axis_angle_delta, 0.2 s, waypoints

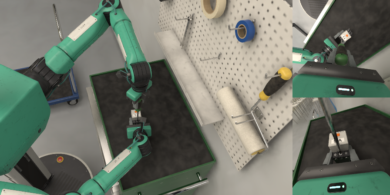R 426 393 25, -51 73 -46, 82 57 0, 45. L 443 374 214, 0 0 -100, 22 98 0, 32. Camera 706 -203 1168, -21 53 -82, 90 44 5

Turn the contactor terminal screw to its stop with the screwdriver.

right position: 0.0 0.0 0.0; rotation: 0.23 0.61 0.76 0.1; gripper: 3.5
left position: 0.0 0.2 0.0; rotation: 0.00 0.00 1.00 28.0; gripper: 0.0
